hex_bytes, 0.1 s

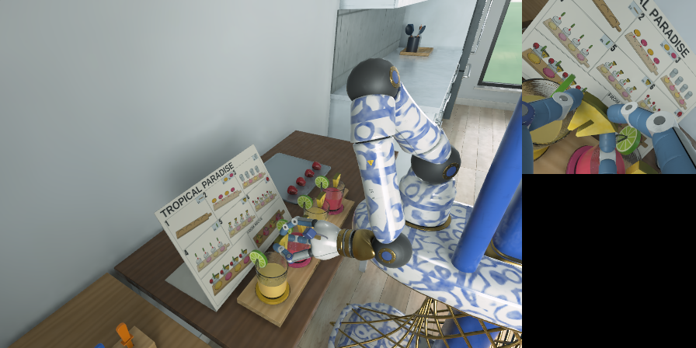R 39 515 548, -81 30 51, 46 -22 86, 31, tips 0 -37 146, 4 4 144, -25 13 147. Base. Camera 691, -2 52 85, 100 4 0

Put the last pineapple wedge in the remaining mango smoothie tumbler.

7D97F882A8097C97CCE15800800800800800800800800800800800800
